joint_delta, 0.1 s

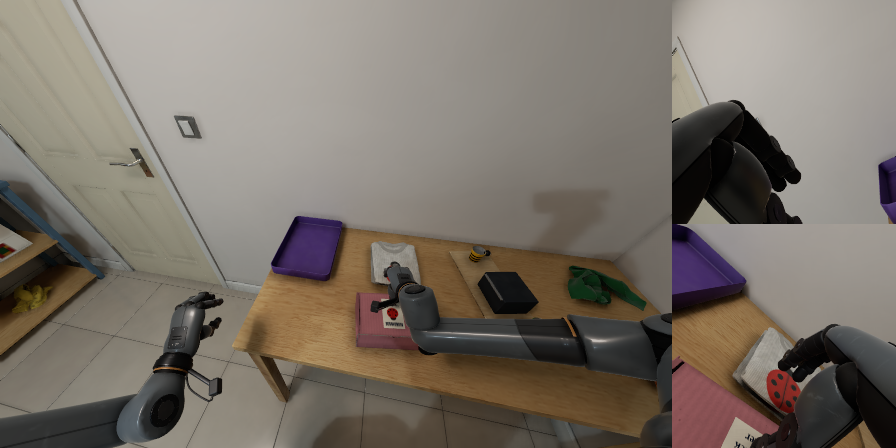R joints 41 68 -85 119 -6 -62 105, 526 -189 880, 24 -4 -97, 97 -9 24, 72, tips 19 5 124, 28 95 126, 6 94 126, -14 43 56. L joints 17 89 -82 119 -74 -73 153, 447 290 961, 82 -6 -57, -57 -8 -82, 34, tips 11 1 123, 24 -48 124, 6 -51 124, -13 -49 121. Torso joints 720. Base. Camera 134 -3 1484, 76 -3 -65, -4 -100 0

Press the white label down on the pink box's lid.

R498489501477495511502502t500501500i501505499m500504500r500500500 L500500500500500499500499t500500500i500500500m500500500r500500500 B500500500
